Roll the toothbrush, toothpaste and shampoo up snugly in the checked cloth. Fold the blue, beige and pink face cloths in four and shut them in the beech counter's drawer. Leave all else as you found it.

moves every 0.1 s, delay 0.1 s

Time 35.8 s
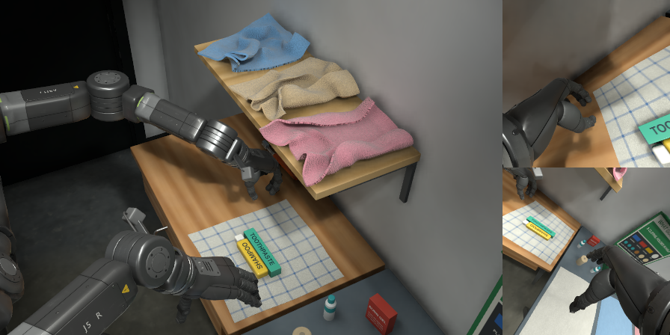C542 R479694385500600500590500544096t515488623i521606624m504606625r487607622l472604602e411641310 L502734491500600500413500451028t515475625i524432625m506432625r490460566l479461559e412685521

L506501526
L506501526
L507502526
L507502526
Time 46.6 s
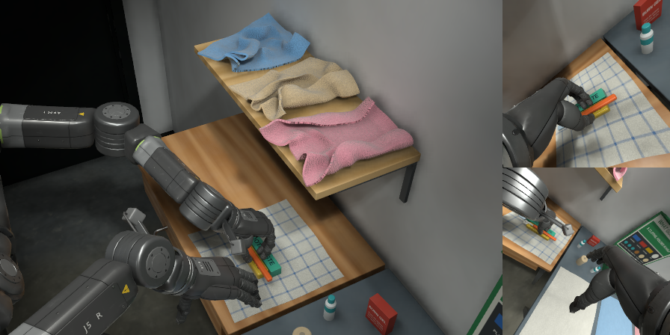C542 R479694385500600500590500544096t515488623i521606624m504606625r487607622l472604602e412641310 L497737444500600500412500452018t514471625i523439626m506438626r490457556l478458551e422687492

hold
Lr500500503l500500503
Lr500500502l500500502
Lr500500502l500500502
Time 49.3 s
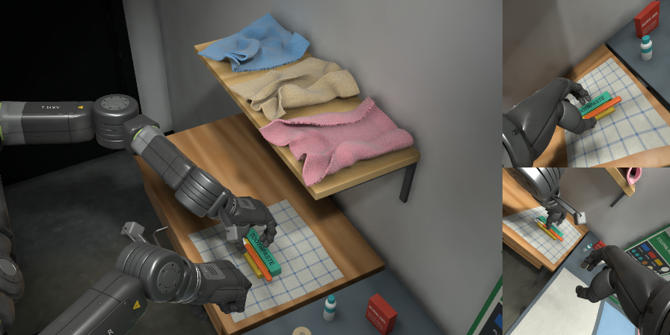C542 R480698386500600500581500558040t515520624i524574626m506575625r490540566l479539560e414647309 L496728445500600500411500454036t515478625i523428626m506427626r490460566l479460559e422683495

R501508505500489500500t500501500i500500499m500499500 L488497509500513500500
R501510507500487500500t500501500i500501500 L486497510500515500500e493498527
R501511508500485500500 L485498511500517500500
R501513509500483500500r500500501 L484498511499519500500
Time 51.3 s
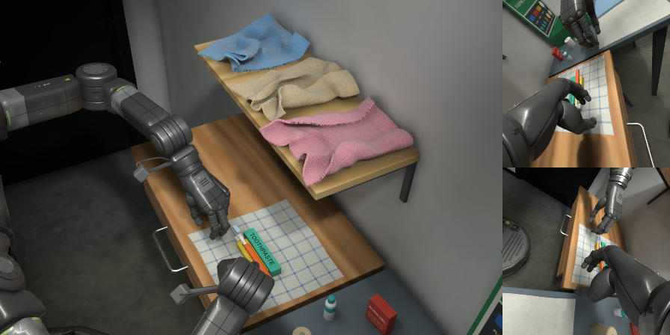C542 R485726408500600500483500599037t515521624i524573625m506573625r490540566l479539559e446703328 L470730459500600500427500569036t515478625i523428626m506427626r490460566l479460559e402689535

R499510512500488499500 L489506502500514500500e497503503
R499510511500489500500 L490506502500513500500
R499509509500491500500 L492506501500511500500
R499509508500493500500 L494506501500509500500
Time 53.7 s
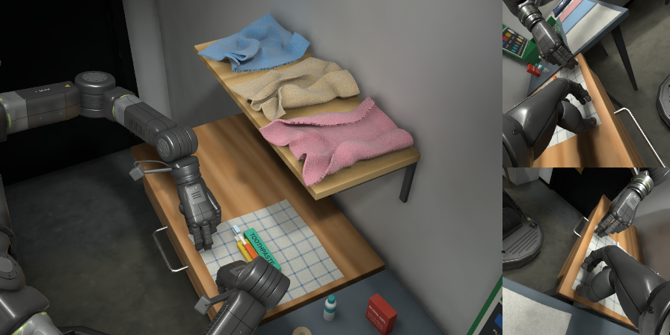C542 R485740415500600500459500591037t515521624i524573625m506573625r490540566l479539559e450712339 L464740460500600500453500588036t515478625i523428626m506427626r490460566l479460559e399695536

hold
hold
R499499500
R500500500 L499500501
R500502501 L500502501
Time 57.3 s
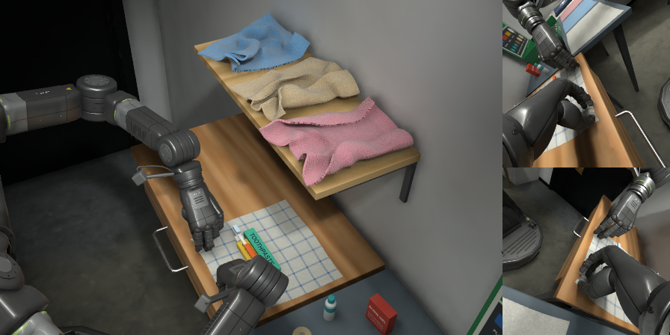C542 R485742418500600501459499591014t515531624i524561626m506559625r490540566l479539559e451713341 L465742458500600500452500588015t514471625i524442626m506440626r490460566l479460559e400697534

R498502501t500504500i500493499m500495500 L500502498i500505500m500506500
R498501502t500504500i500499500m500495500 L500502498t500494499i500506499m500506499
R498501502t500504500m500494500 L500502498t500494500i500506499m500506500
R498502501t500505500m500494500 Lt500494500m500506500
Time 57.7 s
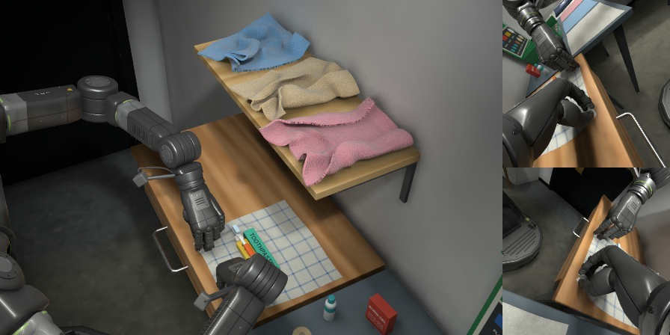C542 R484743419500600500459500591004t515535624i524555626m506553626r490540566l479539559e451714341 L466742457500600499452501588001t515463625i524449626m506446626r490460566l479460559e401697534

Rt499505500m500497500 Lt500494500i500503499m500506500
Rt499506500m500500499 L499503501t500492499m500503499
R499502499i500498500m500498499 Lm500501499
Rt500511496i499494498m499493497r500501499 Lt501489496i498504499m499505497r500500499
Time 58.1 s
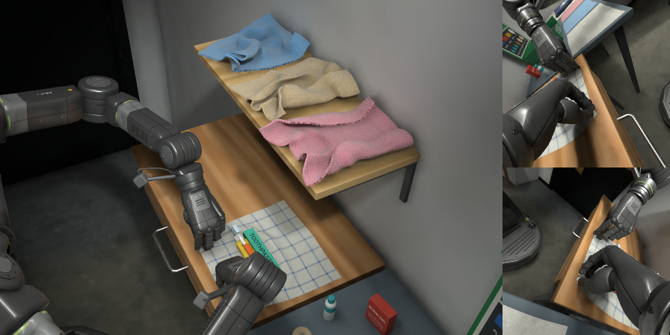C542 R484742419500600500459500591002t516537626i524557626m507551626r490540566l479539559e451714341 L466742456500600499452501588000t514461626i524452625m507449626r490460566l479460559e401697533

Rt501518493i498490497m499488495r500500497l500501498 Lt502482492i497508497m499509495r500500497l500500498
Rt502524490i498489496m498485493l501500497 L499502501t503477489i496511495m498513493
Rt502523490r500500497l501501497 Lr500500497l501500497
Ri498491496r500500497l501501498 Lr500500497
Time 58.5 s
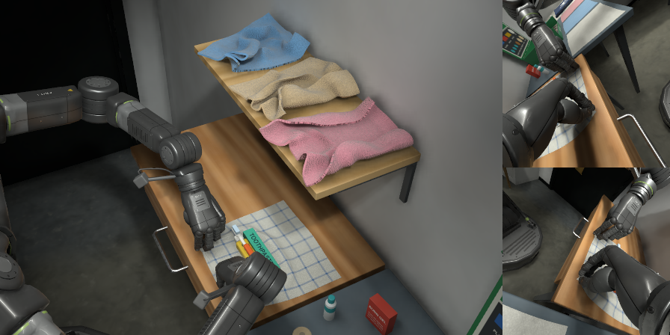C542 R484742419500600500459500591000t516539625i523552625m508551626r490540564l479539557e451714341 L466742456500600499452501588000t514457624i525454624m508449626r490460564l478460558e401697533

Rt501524490r500500497l501500498 Li495507497m496512494r500500497l501499498
Rr500500497l500500498 Lr500500497l500499498
R499501499r500500497l500500498 L498501502r500500497l500500498
R499499499500500500500l500500498 L499499503i496510496l500500498
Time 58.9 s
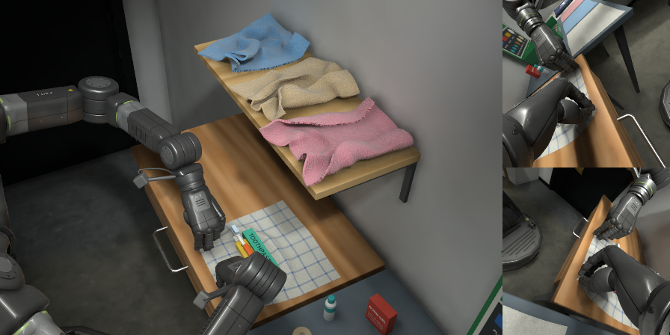C542 R484742420500600501459500591000t517540625i524552625m508550626r490540561l479540555e451714341 L466742456500600499452501588000t514455623i524453625m506450625r490460560l479460555e401697533

R499496499500500501500r500501497l500501498 L500496503500500499500r500499498l500499498
R500492500501500501500 L500492503499500499500t504481492l500499498
R501488501503500501500l500501499 L500489502498500498500r500499499
R502487502504500502500r500501499l500501499 L501487502497500498500i498511495r499499499l500499498
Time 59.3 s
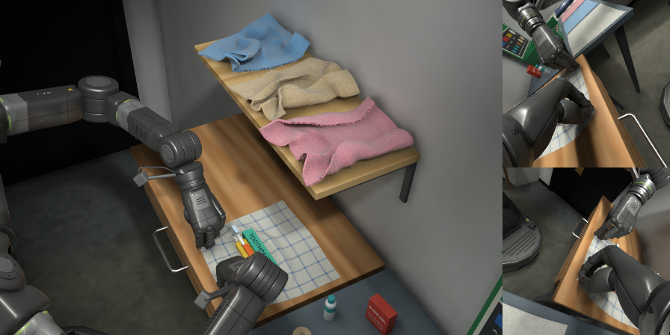C542 R484741419499600501459499591000t517540625i524552625m508550626r490540557l479541552e451713341 L466741457501600499452501588000t513455623i522452625m505451626r490459558l479459552e401697534

R504487502505500502500 L502487503495500497500l500499499
R505487502506500503500r499501499 L504487504494500497500r499499499
R506488502506500503500r499501499 L505489505494500497500r500499499
R506489503506500503500r499502499 L506489505494500497500t503491497i500504498m501505497r500499500l500501500
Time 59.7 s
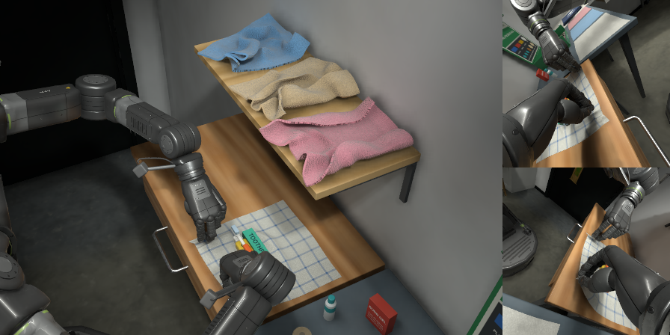C542 R486736420496600509459490591000t517540625i524552625m508550626r490541557l478542551e452713342 L468736458505600492453509588000t513454623i522452625m505451626r490459557l478458551e399697536

R507489503506500502500 L506490505494500496500r500499501l501501501
R507490504506500502500 L506490505494500496500t502495498i500502499m501503498r500499499l500500499
R507492504505500502500 L506492506495500497500t501500499i500499500m500501499r500499500l501500500
R507493504504500502500 L506493505495500498500t501501499m499500499r500501502l501501502
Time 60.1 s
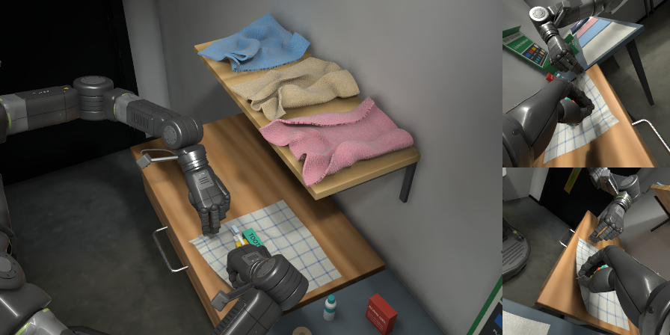C542 R489732422492598518459481589000t517539625i524552625m508549626r490543556l478542551e453713344 L471732459510598484453519586000t515455624i524451625m506449626r490457557l478459551e397699537

R505494503503500502500 L505495504496500498500t501499499m499501499r500502504l501502504
R503496502503500501500 L503496502i500501500r500501504
R501498501 L501497502499500499500l500500502
hold
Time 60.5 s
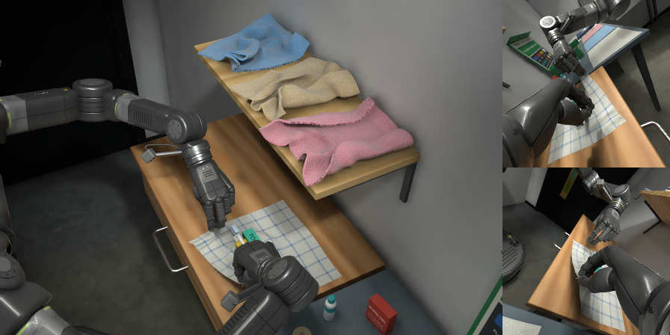C542 R492730423489597523460475588000t517539625i524552625m508549626r490543556l478542551e454713346 L474730461512597478454525585000t515456623i524449625m505449626r490459560l479460554e397700537

hold
L499500500
hold
L498499499500500501500t501501500i500499500m500499500
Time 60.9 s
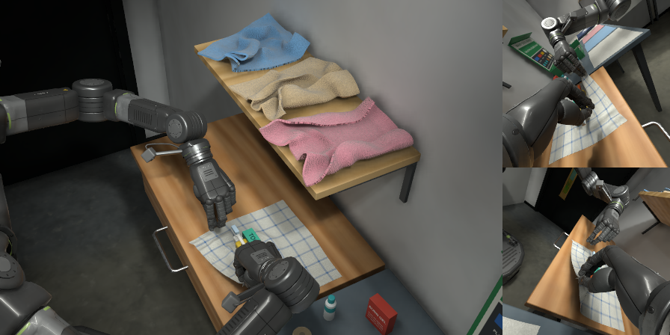C542 R492730423489597523460474588000t517539625i524552625m508549626r490543556l478542551e454714346 L474729461512597478454525585000t515456623i524450626m505449626r490458561l478460555e397700537

L497499499501499501500t501511501i502489502m500490501r500500502l500500502
L496499498503498502500t501522501i502482501m501478501
L495499497505497503500t501524501i501480501m500481500
L494500496507496504500t500516500i499484499m501485499r500500502l500500502e506485498
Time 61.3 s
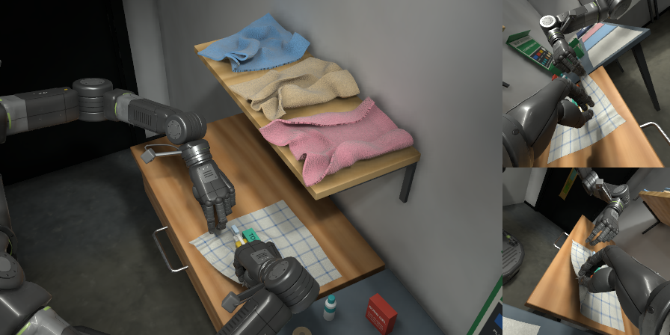C542 R492730423489597523460474588000t517539625i524552625m508549626r490543556l478542551e454714346 L473730460511597480452523585010t515465624i526441627m505439626r490458562l478460556e397699537

L493502496508496505500i498491499m500494499r500500502
L493502495507496505500
L493505495507496505500i499500499r500501501
L494505496506496504500m501500500r500501501l501501501
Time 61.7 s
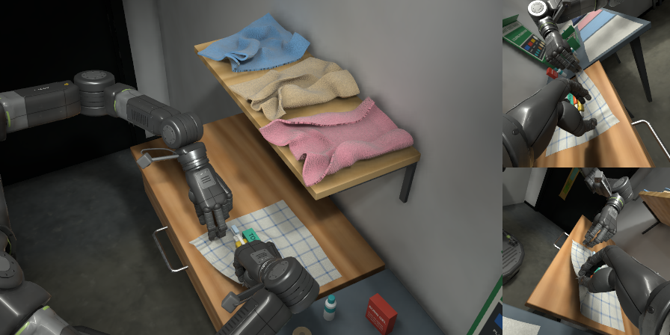C542 R492730423489597523460474588000t517539625i524552625m508549626r490543556l478542551e454713347 L471731459505599491446510584041t516481624i524425626m506425625r490458564l478460558e400694536

L494506497505496503500
L495507497505497502500r500501501
L496507498504498502500
L497509499
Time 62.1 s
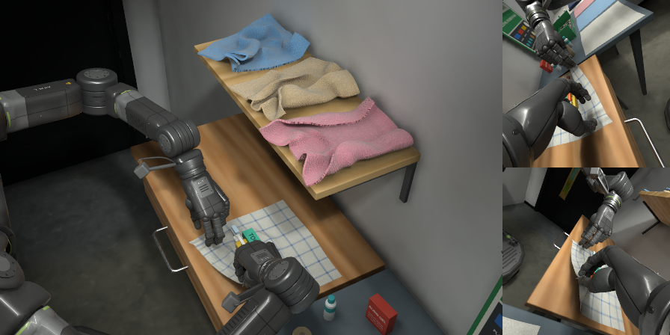C542 R492730423489597523460474588000t517539625i524552625m508549626r490543556l478542551e454713347 L469734457500600499442501581041t516481624i524426625m507425625r490460566l479461559e402692534

L498510500
L498511500500500500500
L498511501
L499510500
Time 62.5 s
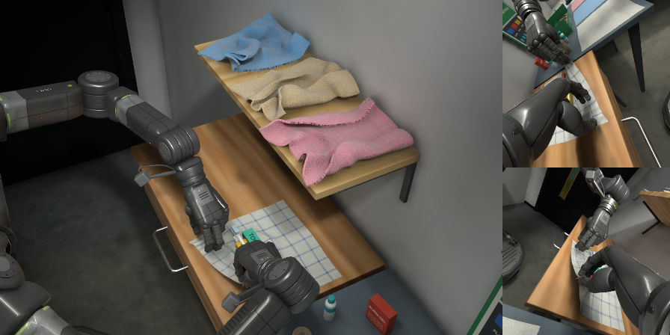C542 R492730423489597523460474588000t517539625i524552625m508549626r490543556l478542551e454713347 L468739457499600501441498581041t516481624i524426625m507425625r490460566l479461559e402693533

L499507500
L499503500
hold
hold
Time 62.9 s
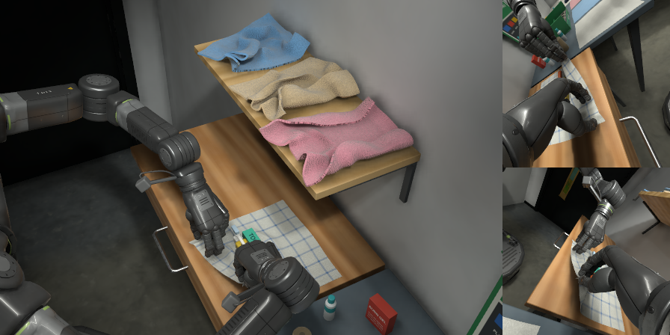C542 R492730423489597523460474588000t517539625i524552625m508549626r490543556l478542551e454713347 L468742457499600501441498581041t516481624i524426625m507425625r490460566l479461559e402695533

hold
L499500501
L499501501
L499503500
L498504500
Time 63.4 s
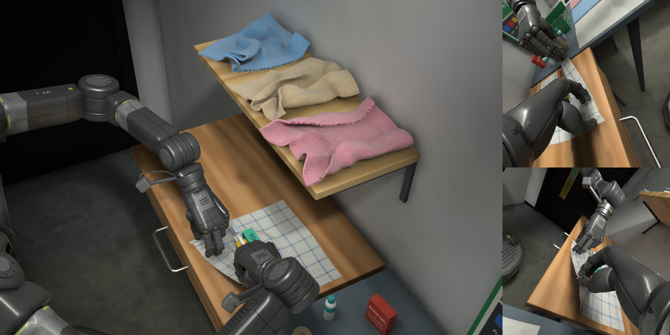C542 R492730423489597523460474588000t517539625i524552625m508549626r490543556l478542551e454713347 L468742457499600501441499581041t516481624i524426625m507425625r490460566l479461559e402695533

L498504501i500499500m499500500
hold
Li500498501
hold
Lt500497500i500500501m500501500
Lt500493500i500503500m500503500r500499498l500500498
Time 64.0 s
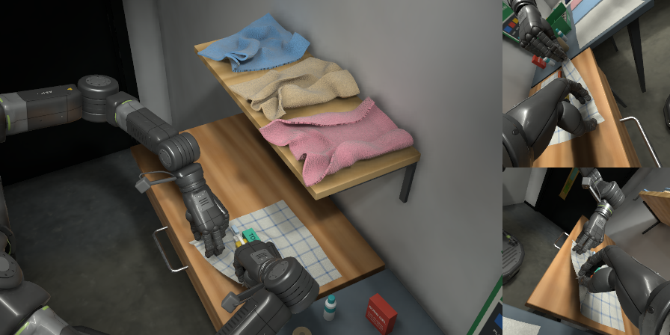C542 R492730423489597523460474588000t517539625i524552625m508549626r490543556l478542551e454713347 L468743457499600500441500581040t516481624i524427625m506426625r490460566l479461559e402696533

Lt500492499r500500497
Lt500495500m500503500r500500497l501500497
Li500503500r500500497
Lt500501501l500499498
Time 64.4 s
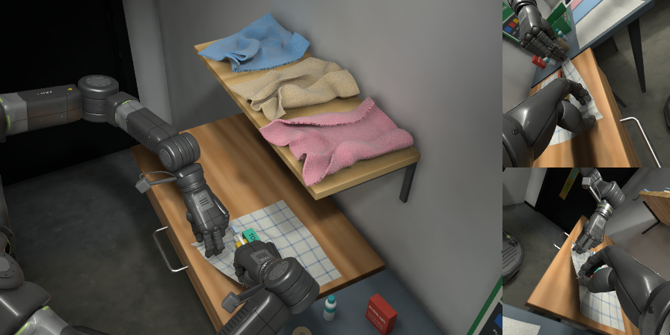C542 R492730423489597523460474588000t517539625i524552625m508549626r490543556l478542551e454713347 L468743457499600500441500581031t516474624i524428625m506430625r490460563l479461556e402696533

Lr500499498
Lm500501500r500499500
Li500503500r500500501l500500501
Lr500500502l500501502
L498503501t500496499i499505500m500503500
Lt500489497i499508498m500506498r500500499l501500500
L499504500t501481494i499512497m500509497r500500497l501499498
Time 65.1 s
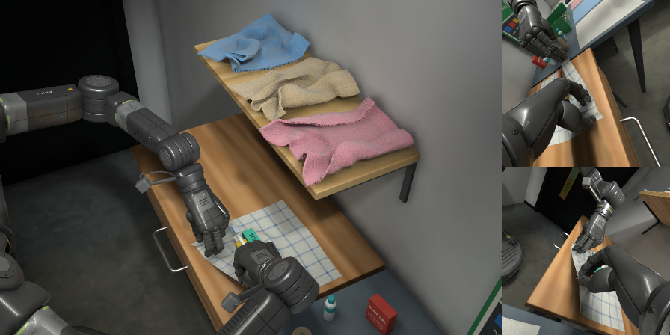C542 R492730423489597523460474588000t517539625i524552625m508549626r490543556l478542551e454713347 L468742457499600500441500581027t516473624i524430626m506432625r490459563l478461557e402696533

Lt501483495i499512497m500509497
L499503500r500500497l500499498
L499503500t501494499i499508499m500504500r500500497l500500498
Li499506499m500503500l500500498
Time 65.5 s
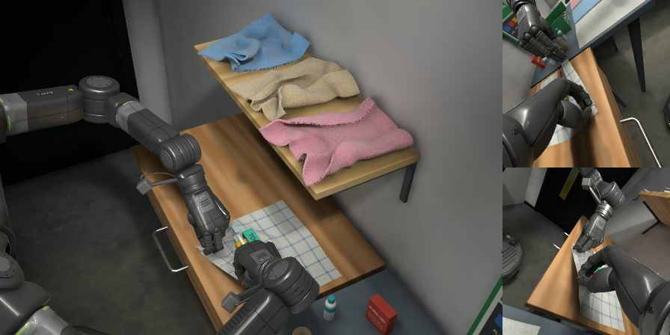C542 R492730423489597523460474588000t517540625i524552625m508550626r490543556l478542551e454713347 L469743456499600500441499581000t517455619i523440623m506442622r490459560l479460554e402696532

L499503500t500497500i499506499m500503500r500499498l500499498
L499503500t500496499i499506499m500504499l500499498
L499504500t500495499i499507499m500504500r499499499
L499504500t500494498r499499499l500499499
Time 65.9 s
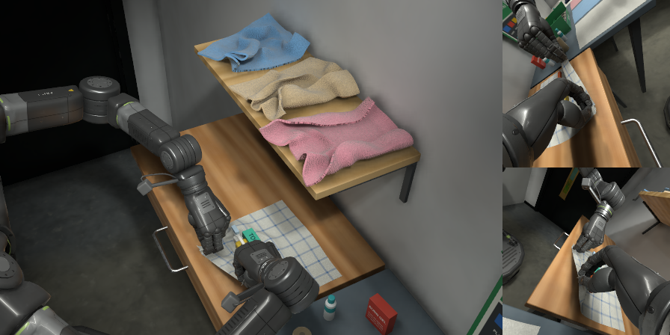C542 R492730423489597523460474588000t517540625i524552625m508550626r490543556l478542551e454713347 L469743456499600500441499581000t516454620i522443623m506445622r490459557l478459552e403696532

L499504500t501493497i499507498m500503499
L499504500t501492497i499507498m500504499r500499499
L500504500t501491497r500499499
hold
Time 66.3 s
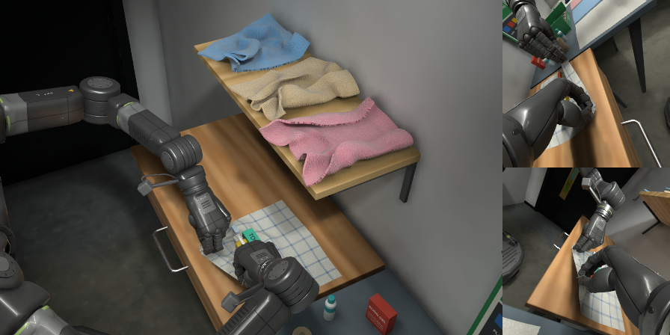C542 R492730423489597523460474588000t517540625i524552625m508549626r490543556l478542551e454713347 L470743455499600500441499581000t516455620i522445624m506448622r490458556l478458551e403696531

L499504500i499508498m500504499
Lt501490496
L498503501t501489496
Li499508497m499504498
Lt501488495
Li499509497
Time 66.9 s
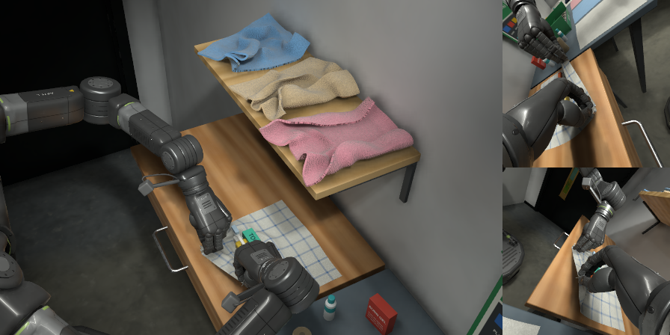C542 R492730423489597523460474588000t517540625i524552625m508549626r490543556l478542551e454713347 L470743455499600501441499581000t516455621i523446624m506450622r490457556l478458551e403696531

Lt501488495
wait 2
Lm500504499
hold
L498502501t501488495
L498500501500500500500i498509497m500504498
L498497502499501499500
R499498501 L499494503498501498500t501487495
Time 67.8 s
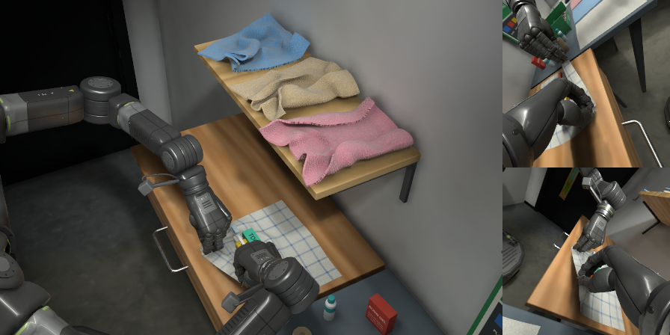C542 R492730423489597523460474588000t517540625i524552625m508549626r490543556l478542551e454713347 L470742455499600501441499581000t516454621i523446625m505450623r490457556l478458551e403696531

L500490504497502497500i498509496m500504498
R499498501 L501487504495502496500
R499498501500501500500 L503486505493503496500i498510496m500505498
L504488506493504496500
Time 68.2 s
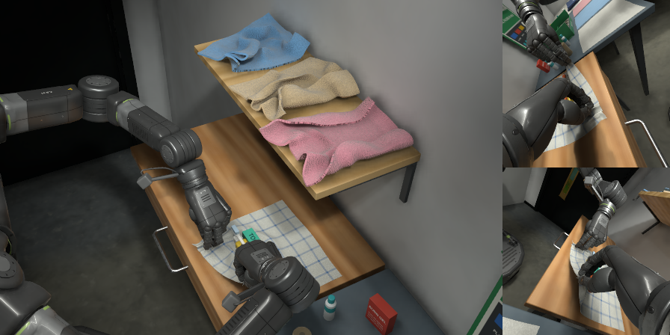C542 R492729423489597523460474588000t517540625i524552625m508549626r490543556l478542551e454713347 L470739456503600496443505582000t516451621i523446625m506451623r490457556l478458551e401696533

R499499500500500500500 L502492504t501489495
Li497511496
hold
hold
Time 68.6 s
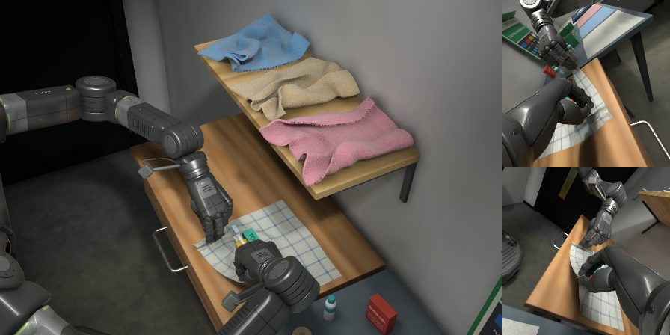C542 R492729423489597523460474588000t517540625i524552625m508549626r490543556l478542551e454713347 L472736458506599490446512583000t516452621i524447625m506451623r490457556l478458551e399697535

L499499500t500495497i499505497m500500499r500500501l501501501
L499499499501500500500t499512501i501492500m500487502r500503503l501502503
L500499498502499501500t498528503i503480501m500475503r500503506l501502505
L501499497503499502500t498532503i501479501m500478503r500501505l501502507
L501499496504499502500i500484500m500483501r500500504l500501505
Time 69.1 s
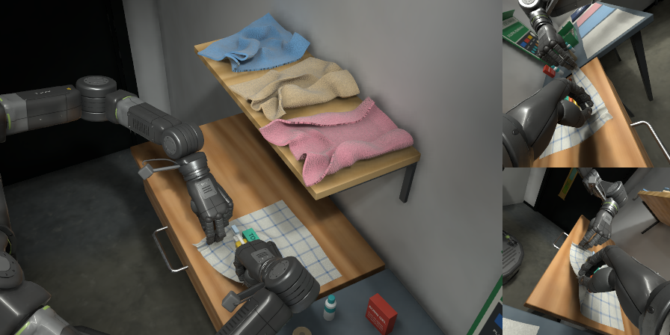C542 R492729423489597523460474588000t517540625i524552625m508549626r490543556l478542551e454713347 L472736457506599491446510583007t515461622i525439626m506440625r490460559l479460554e400697534

L501499494504498503500t500510500r500500502l500501504
L501499494504498503500r500500502
L501499494504499502500i499499500m500499500r500500502
L500500494503499502500t501499501i499500500r500500502
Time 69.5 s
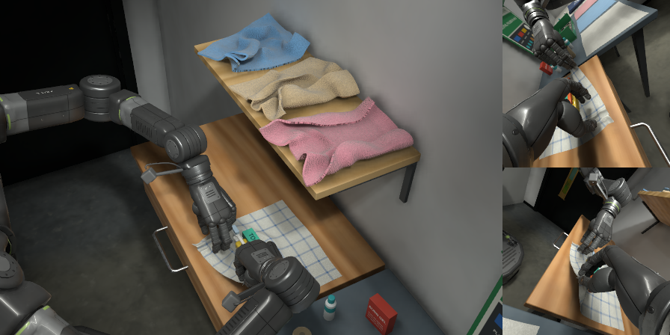C542 R492729423489597523460474588000t517540625i524552625m508549626r490543556l478542551e454713347 L473736455502600497443503582046t514484624i525423626m506423626r490460564l479461560e404694531

L500500493502499502500r500500502
L500500494502499501500i500501500
L500500495
L500502494
